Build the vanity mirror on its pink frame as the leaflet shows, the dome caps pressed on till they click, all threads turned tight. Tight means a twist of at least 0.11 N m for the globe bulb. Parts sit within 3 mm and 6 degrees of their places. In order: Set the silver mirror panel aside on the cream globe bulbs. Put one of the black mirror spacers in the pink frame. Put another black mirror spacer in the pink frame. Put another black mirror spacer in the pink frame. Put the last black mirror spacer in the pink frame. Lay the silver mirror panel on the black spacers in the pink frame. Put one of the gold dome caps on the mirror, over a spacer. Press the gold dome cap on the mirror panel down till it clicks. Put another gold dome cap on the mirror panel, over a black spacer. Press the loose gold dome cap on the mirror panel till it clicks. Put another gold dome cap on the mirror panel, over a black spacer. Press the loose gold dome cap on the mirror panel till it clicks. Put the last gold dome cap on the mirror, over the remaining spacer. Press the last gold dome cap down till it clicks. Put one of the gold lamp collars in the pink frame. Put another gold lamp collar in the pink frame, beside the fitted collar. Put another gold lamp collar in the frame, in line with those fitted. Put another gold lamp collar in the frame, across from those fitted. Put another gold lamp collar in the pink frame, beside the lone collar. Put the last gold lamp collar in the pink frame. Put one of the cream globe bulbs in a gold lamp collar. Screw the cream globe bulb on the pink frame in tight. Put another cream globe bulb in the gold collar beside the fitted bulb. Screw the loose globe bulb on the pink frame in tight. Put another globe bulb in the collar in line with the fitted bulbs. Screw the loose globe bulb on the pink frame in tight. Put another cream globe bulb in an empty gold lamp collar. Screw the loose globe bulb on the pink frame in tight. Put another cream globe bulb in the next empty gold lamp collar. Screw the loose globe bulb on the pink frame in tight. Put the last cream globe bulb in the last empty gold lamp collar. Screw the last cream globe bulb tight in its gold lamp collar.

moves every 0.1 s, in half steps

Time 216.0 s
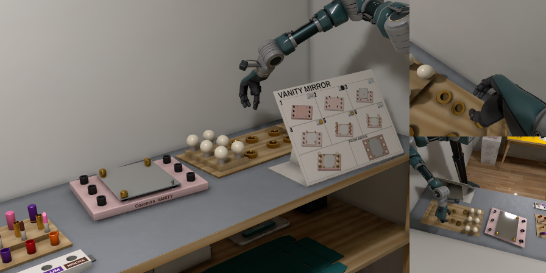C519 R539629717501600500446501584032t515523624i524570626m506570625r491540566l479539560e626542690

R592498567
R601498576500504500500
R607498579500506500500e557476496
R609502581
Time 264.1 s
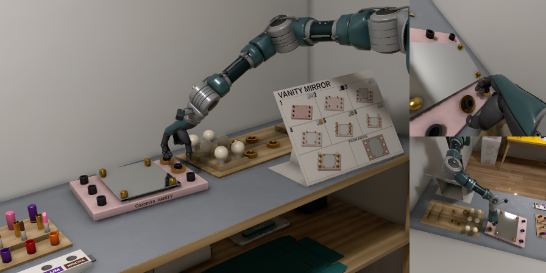C519 R475646646500600500417500555060t515509624i524584625m506584625r490540566l479539560e563558665

R564442540500538500500
R586456557500550500500
R597468566500558500500e554490543
R602480569500562500500e554494539
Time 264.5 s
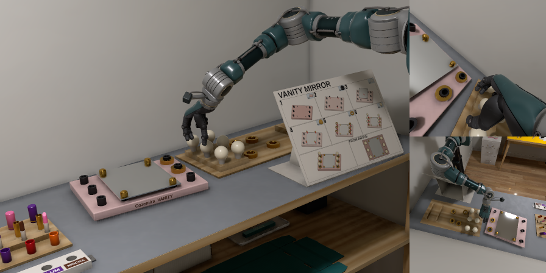C519 R492637658499600500441500581060t515509624i524584625m506584625r490540566l479539560e573555674

R604486570500562500500e553494536
R604492570499564497500
R606496571499564497500
R604498570501564498500
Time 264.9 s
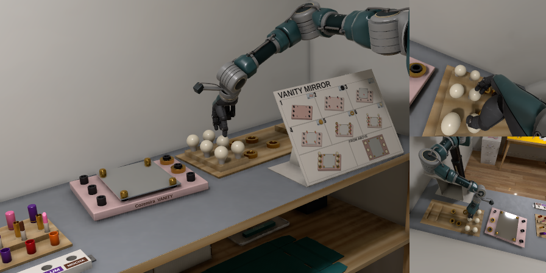C519 R513636672499600500482500598060t515509624i524584625m506584625r490540566l479539560e584553681

R604500570500564500500
R605504568500564500500e557504525
R606508571501562498500e559512524
R605514568501562498500
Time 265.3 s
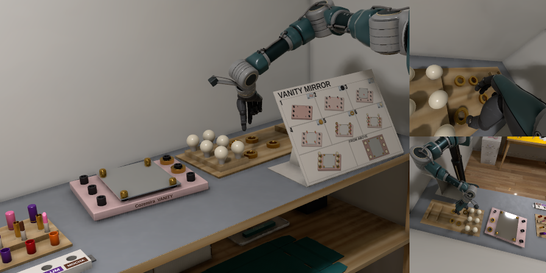C519 R531636685499600500520500598060t515509624i524584625m506584625r490540566l479539560e597553686

R600518569501562498500
R594526562500558500500
R584534556500550500500e535506509
R564544540500538500500
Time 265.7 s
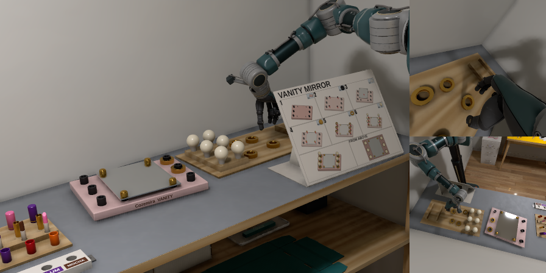C519 R552643699499600500560500580060t515509624i524584625m506584625r490540566l479539560e606552689

R542550526500526500500
R519546511501512498500
R506538502501504498500
R501520498
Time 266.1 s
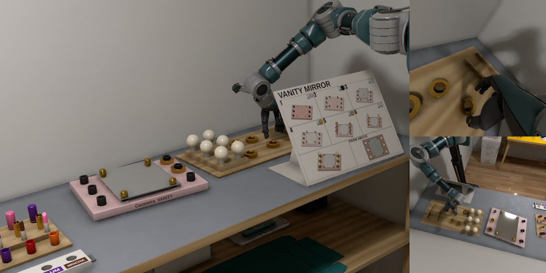C519 R555651702500600500567500575060t515509624i524584625m506584625r490540566l479539560e605554688

R501506498
hold
hold
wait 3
R499500496
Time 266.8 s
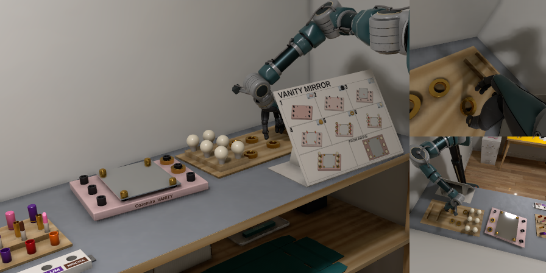C519 R555652702500600500567500575060t515509624i524584625m506584625r490540566l479539560e604554688

hold
hold
hold
R499512497
R499528497
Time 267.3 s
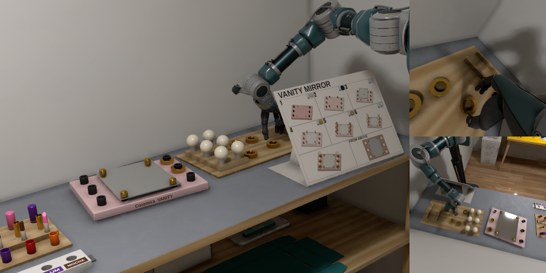C519 R555653702500600500567500575060t515509624i524584625m506584625r490540566l479539560e603554688

R499536497
R499534497
R501524498
R501516498
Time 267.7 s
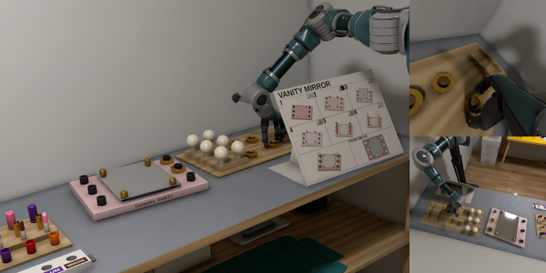C519 R555659701500600500567500575060t515509624i524584625m506584625r490540566l479539560e598555686

hold
hold
hold
Rt500505500i500495500m500495500
hold
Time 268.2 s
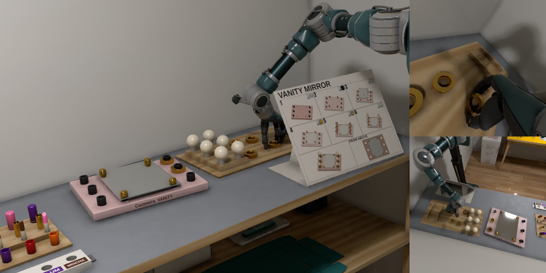C519 R555661702500600500567500575060t515509624i524584625m506584625r490540566l479539560e597556686

Rt500505500i500495500m500495500
Rt500504500i500495500m500495500
Rt500504500i500495500m500495500
Rt500504500i500495500m500495500
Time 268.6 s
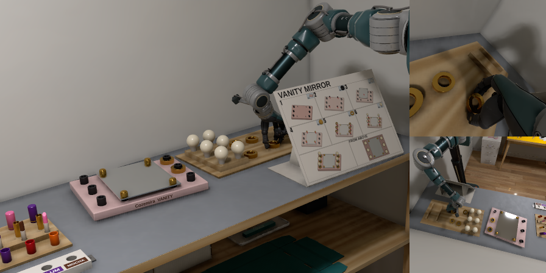C519 R555661702500600500567500575047t515515624i524577625m506577625r490540566l479539560e597556686

Rt500504500i500495500m500495500
Rt500499500i500495500m500499500
Ri500495500
Rt500505499i500499499m500498499l500500499
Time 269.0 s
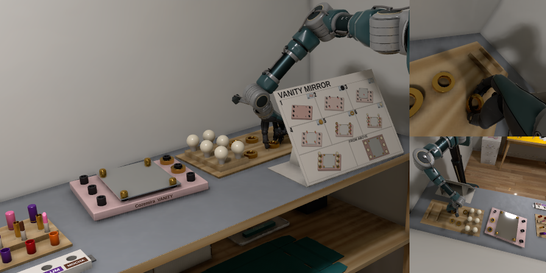C519 R555661702500600500567500575043t515515625i524572626m506575626r490540566l479539560e598556686

Rt500511499i499499500m500496499r500501498l500500498
Rt501515498i499497499m500494498r500500497l501500497
R501492496t501512498i499495499r500500497
R503478497t501512499i500494499m500493499r500500497l501501497e513502505
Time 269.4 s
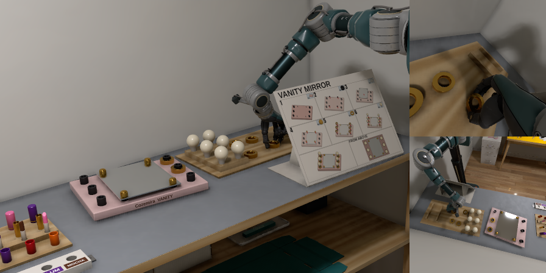C519 R555660701500600500567500575041t515518624i523573625m506574625r490540563l479539557e598555686

R501458498t500512498r500500497e529498508
R501440498r500500497l500500498
R489428483500496500500t500510498i499495499m500494498r500500497l500500498
R471422464500490500500t500509499i499496499l500500498
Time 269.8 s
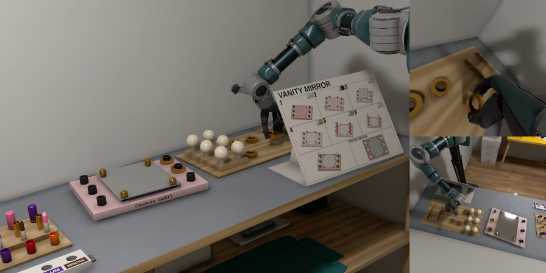C519 R555652701500600500567500575040t515518624i524572625m507574626r490540560l479539555e604554688

R447426440500484500500t500510499i499495499r500501497l500501498
R428440423500478500500t501512498l500501498
R417458408500474500500t501513498e436508483
R412470404500472500500r500501499l500501499e424514474
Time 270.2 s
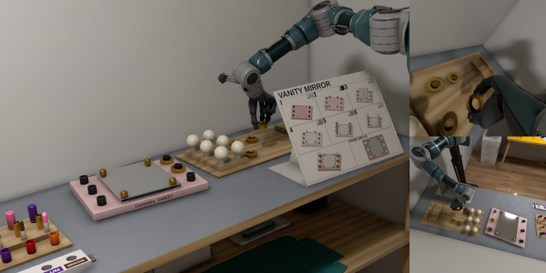C519 R543638689500600500557500582041t515517624i524572625m507574625r490541557l479540552e598553686

R411480401500470500500t500511499l500501499e414512466
R411488401500470500500t500509499i500497500m500495499r499501499e408508460
R411494401500472500500r499502499
R412496402500472500500
